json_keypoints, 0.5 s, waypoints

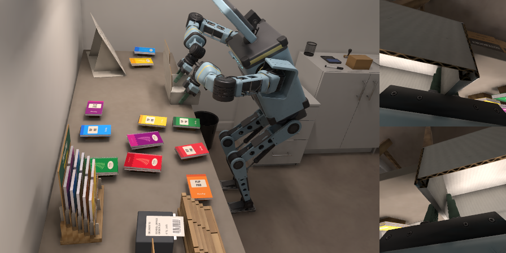R 501 -112 45, 53 2 -85, -1 100 2, 20. L 499 107 23, 51 2 -86, -3 100 0, 9. Base. Camera 807 1686 882, -19 -82 -53, -98 17 10
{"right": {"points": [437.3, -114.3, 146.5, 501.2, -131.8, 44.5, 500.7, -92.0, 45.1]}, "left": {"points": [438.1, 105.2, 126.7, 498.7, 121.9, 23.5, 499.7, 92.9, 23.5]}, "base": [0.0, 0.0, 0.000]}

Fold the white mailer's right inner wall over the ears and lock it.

{"right": {"points": [438.9, -113.0, 142.7, 502.2, -132.8, 40.7, 501.8, -92.6, 40.6]}, "left": {"points": [437.0, 105.5, 119.9, 500.0, 118.7, 18.2, 500.8, 98.7, 18.0]}}
